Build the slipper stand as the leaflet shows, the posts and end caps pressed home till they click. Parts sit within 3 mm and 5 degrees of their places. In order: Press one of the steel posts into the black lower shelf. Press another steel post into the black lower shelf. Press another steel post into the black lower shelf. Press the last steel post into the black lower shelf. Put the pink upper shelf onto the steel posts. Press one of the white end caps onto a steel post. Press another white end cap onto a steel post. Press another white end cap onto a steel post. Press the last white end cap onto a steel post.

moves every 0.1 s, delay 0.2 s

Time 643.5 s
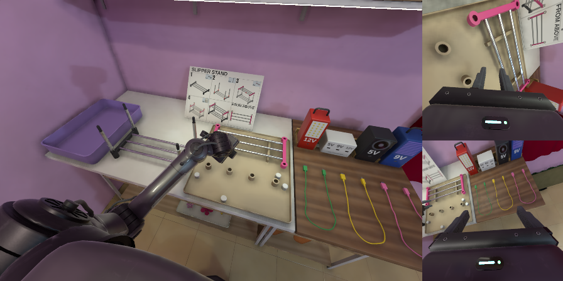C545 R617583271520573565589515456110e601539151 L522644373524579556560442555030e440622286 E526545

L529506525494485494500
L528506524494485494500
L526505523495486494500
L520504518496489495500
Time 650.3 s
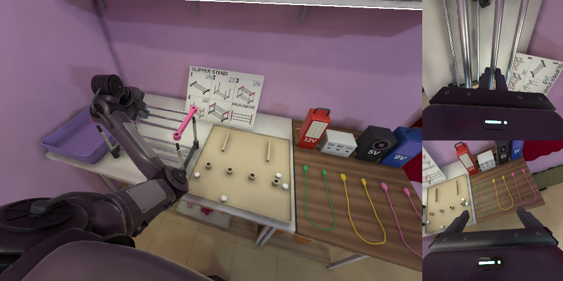C545 R617582270520573565589515456110e602539151 L432610391515585550525447581012e470606306 E526545

hold
hold
hold
hold
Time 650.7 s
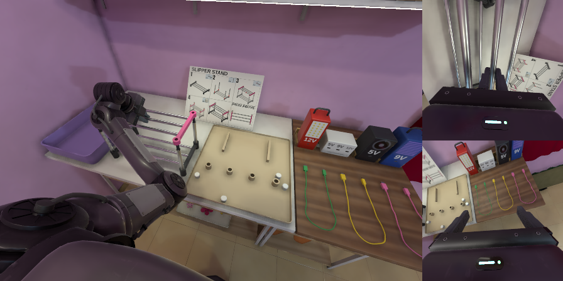C545 R617582270520573565589515456110e602539151 L431615391515585550525447581012e469609303 E526545

hold
L499499499
L499500498
L499502498
L499503498
L499504499
L500504499
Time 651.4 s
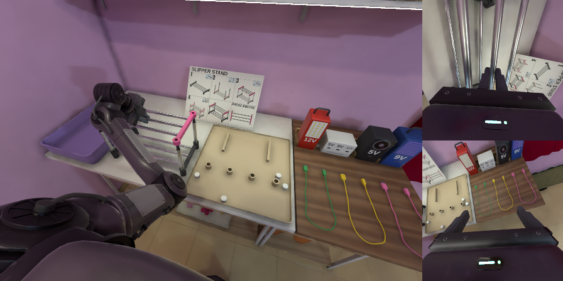C545 R617582270520573565589515456110e602539151 L431616391515585550525447581012e469609303 E526545

L499505499
L499505500
L499505499
L499504499
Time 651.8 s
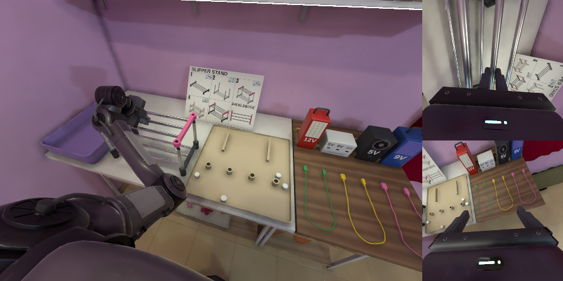C545 R617582270520573565589515456110e601539151 L431618391515585550525447581012e468610302 E526545

L499504499
L499504499
L499505499
L499504499
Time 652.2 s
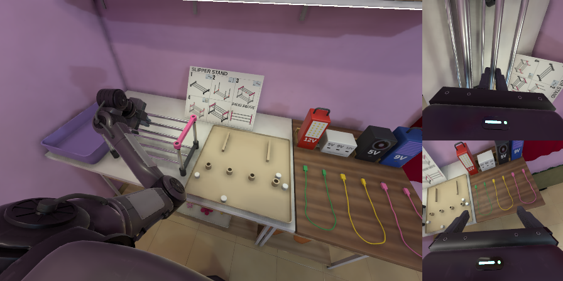C545 R617582270520573565589515456110e602539151 L431621391515585550525447581012e468611301 E526545

L499504499
L499504499
L499504499
L499505499
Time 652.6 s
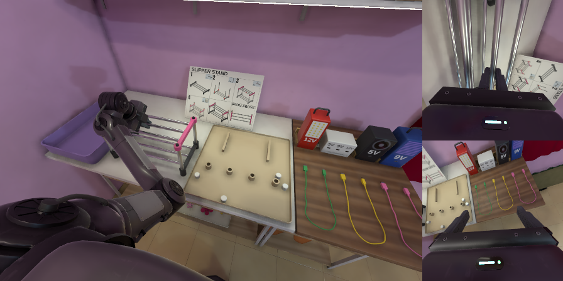C545 R617582270520573565589515456110e602539151 L431623391515585550525447581012e467612300 E526545

L499508499
L499499500
hold
hold
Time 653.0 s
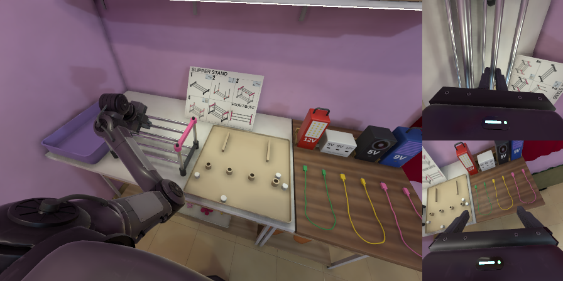C545 R617582271520573565589515456110e601540151 L431624391515584551525446581012e467613300 E526545

hold
hold
hold
L499500499500500499516
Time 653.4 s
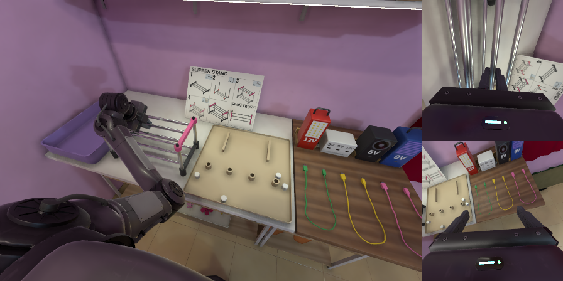C545 R617582271520573565589515456110e602540151 L431624391515585550525447581012e467612300 E526545

hold
hold
L499500499500500500500
hold
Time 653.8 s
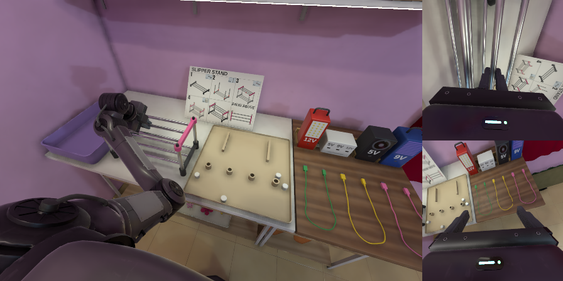C545 R617582271520573565589515456110e601540151 L431624391516585550524447581012e467612300 E526545

hold
hold
hold
L498490495
L497479491
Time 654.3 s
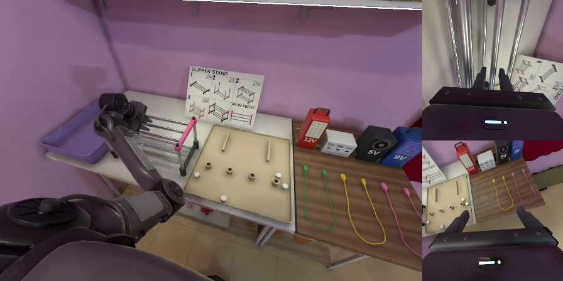C545 R617582270520573565589515456110e602539151 L431624391515585550524447581028e467612300 E526545

L498468484
L499464480
L500476486e506496502
L499492494e493510492
